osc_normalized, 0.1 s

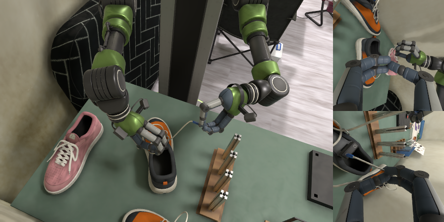R 553 25 209, 24 81 -53, 7 53 84, 0, tips 0 -5 129, 12 1 131, -12 3 132. L 470 117 234, 63 -63 -45, 5 -55 83, 0, tips 0 6 129, 12 -4 131, -12 -6 131. Base. Camera 810 71 790, -55 -8 -83, -22 98 4

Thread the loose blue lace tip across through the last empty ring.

[0.000, 0.000, 0.000, 0.000, 0.000, 0.000, 1.00, 0.000, 0.000, 0.000, 0.000, 0.000, 0.000, 0.000, 0.000, 0.000, 0.000, 0.000, 0.000, 0.000, 0.000, 0.000, 1.00, 0.000, 0.000, 0.000, 0.000, 0.000, 0.000, 0.000, 0.000, 0.000, 0.000, 0.000, 0.000]
